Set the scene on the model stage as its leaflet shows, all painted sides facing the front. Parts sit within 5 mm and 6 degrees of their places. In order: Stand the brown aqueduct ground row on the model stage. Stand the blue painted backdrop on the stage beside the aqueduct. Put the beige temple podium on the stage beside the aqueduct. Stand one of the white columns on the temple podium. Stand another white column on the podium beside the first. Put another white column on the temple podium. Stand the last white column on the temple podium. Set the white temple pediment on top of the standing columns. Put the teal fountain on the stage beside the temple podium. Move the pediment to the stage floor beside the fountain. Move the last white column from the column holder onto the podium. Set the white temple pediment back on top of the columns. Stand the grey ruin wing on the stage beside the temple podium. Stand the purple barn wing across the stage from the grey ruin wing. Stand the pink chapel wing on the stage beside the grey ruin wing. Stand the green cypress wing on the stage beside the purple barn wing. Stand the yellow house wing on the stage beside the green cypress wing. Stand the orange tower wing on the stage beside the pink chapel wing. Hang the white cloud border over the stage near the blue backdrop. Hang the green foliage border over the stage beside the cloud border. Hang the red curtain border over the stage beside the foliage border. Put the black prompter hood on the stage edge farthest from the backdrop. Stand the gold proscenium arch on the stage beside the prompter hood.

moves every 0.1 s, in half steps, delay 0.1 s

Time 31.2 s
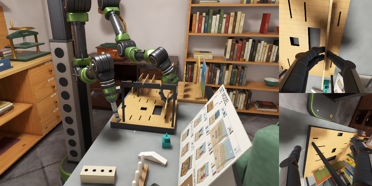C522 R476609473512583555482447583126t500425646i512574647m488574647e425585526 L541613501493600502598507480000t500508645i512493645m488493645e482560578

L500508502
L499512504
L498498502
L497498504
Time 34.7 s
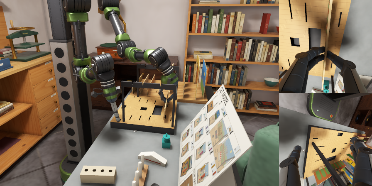C522 R476609473512583555482447583126t500425646i512574647m488574647e425585526 L540614501493600502598507480000t500508645i512493645m488493645e482560578

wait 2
L497502504
L497508504
L497512504
L497516504
L500498502
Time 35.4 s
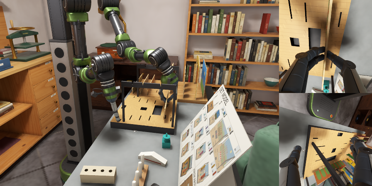C522 R476609473512583555482447583126t500425646i512574647m488574647e425585526 L540614501494600502598507480000t500507645i512493645m488493645e482560578

hold
hold
hold
hold
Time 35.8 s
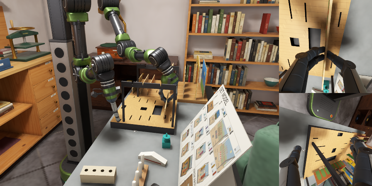C522 R476609473512583555482447583126t500425646i512574647m488574647e425585526 L541614501493600502598507480000t500507645i512493645m488493645e482560578

L495498503
hold
L497494504
L497488504
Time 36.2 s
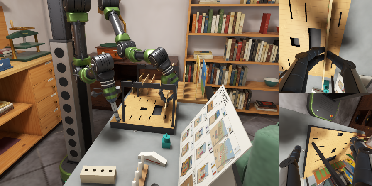C522 R476609473512583555482447583126t500425646i512574647m488574647e425585526 L540614501493600502598507480000t500507645i512493645m488493645e482560578

L498486502
L496488499
hold
L498496500498500500500
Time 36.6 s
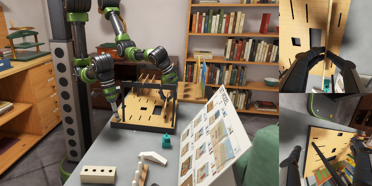C522 R476609473512583555482447583126t500425646i512574647m488574647e425585526 L540612501493600502598507480000t500507645i512493645m488493645e482560578

hold
hold
hold
hold
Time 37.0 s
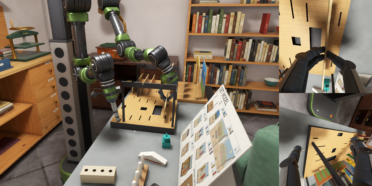C522 R476609473512583555482447583126t500425646i512574647m488574647e425585526 L540612501493600501598507480000t500507645i512493645m488493645e482560578

L500500502500502500500
L500500500
L500502500
L500502500
L500502502
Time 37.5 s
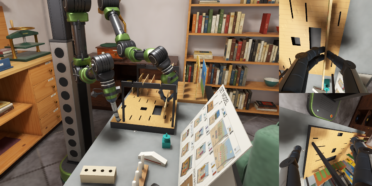C522 R476609473512583555482447583126t500425646i512574647m488574647e425585526 L540613501493600501597507479000t500507645i512493645m488493645e482560578

L500502502
L500502502
L498502502
L498502502
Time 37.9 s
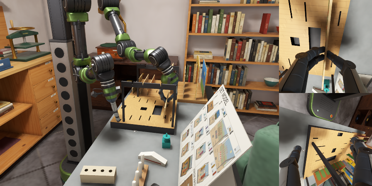C522 R476609473512583555482447583126t500425646i512574647m488574647e425585526 L540613501493600501597507479000t500507645i512493645m488493645e482560578

L498502502
L497506504
L499508504
L497514504
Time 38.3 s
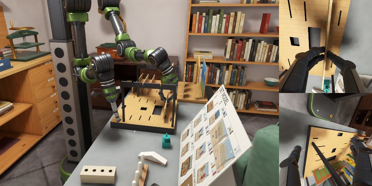C522 R476609473512583555482447583126t500425646i512574647m488574647e425585526 L540614500493600501597507479000t500507645i512493645m488493645e482560578

L498498502
hold
hold
L500498502
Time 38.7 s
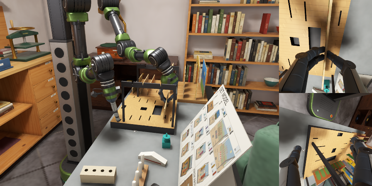C522 R476609473512583555482447583126t500425646i512574647m488574647e425585526 L540614500493600501597507479000t500507645i512493645m488493645e482560578

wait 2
L497500504
L499504504
L499508504
L499512504
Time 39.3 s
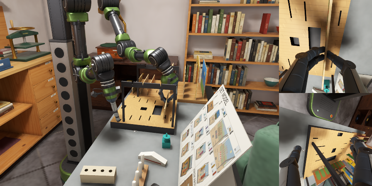C522 R476609473512583555482447583126t500425646i512574647m488574647e425585526 L540614500493600501597507479000t500507645i512493645m488493645e482560578

L497516504
L500498502
L497498504
hold
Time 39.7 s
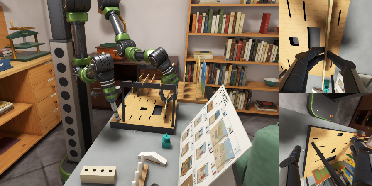C522 R475609473512583555482447583126t500425646i512574647m488574647e425585526 L540614500493600501597507479000t500507645i512493645m488493645e483560577

Lt500474485
hold
hold
L497492504
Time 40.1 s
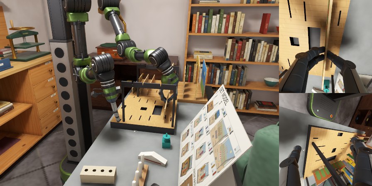C522 R476609473512583555482447583126t500425646i512574647m488574647e425585526 L540614500493600501597507479000t500507645i512493645m488493645e482560578

L497488504
L499486506
L499490508
hold
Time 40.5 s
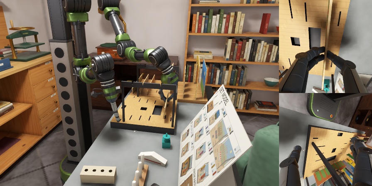C522 R476609473512583555482447583126t500425646i512574647m488574647e425585526 L540612501493600501597507479000t500507645i512493645m488493645e482560578

hold
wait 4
L500498502
L502500502
L502502502
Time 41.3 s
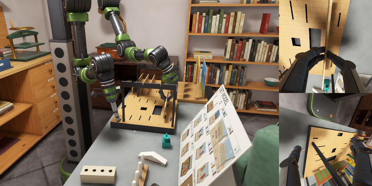C522 R476609473512583555482447583126t500425646i512574647m488574647e425585526 L540612501493600501597507479000t500507645i512493645m488493645e482560578

L500504502
hold
L498502502
hold
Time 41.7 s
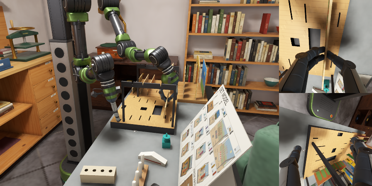C522 R476609473512583555482447583126t500425646i512574647m488574647e425585526 L541613501493600501597507479000t500507645i512493645m488493645e482560578

L498502502
L500502502
L500504502
L499508504
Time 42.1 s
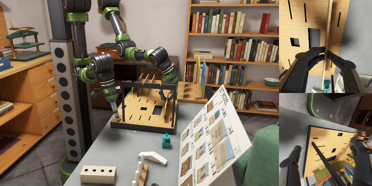C522 R476609473512583555482447583126t500425646i512574647m488574647e425585526 L541613501493600501597507479000t500507645i512493645m488493645e482560578

L497510504
L497514504
L498498502
hold
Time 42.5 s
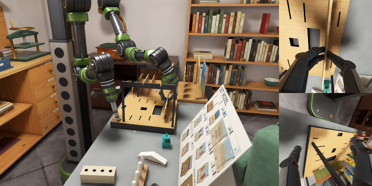C522 R475609473512583555482447583126t500425646i512574647m488574647e425585526 L541614501494600501597506479000t500507645i512493645m488493645e483560578

hold
hold
L497498504
hold
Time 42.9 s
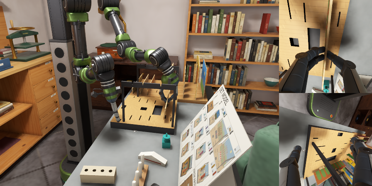C522 R476609473512583555482447583126t500425646i512574647m488574647e425585526 L541614501493600501597507479000t500507645i512493645m488493645e482560578

L497500504
L497504504
L498508502
L498514502
L497518504
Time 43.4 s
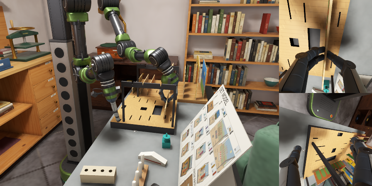C522 R476609473512583555482447583126t500425646i512574647m488574647e425585526 L541614501494600501597507479000t500507645i512493645m488493645e482560578

L498498502
hold
hold
hold
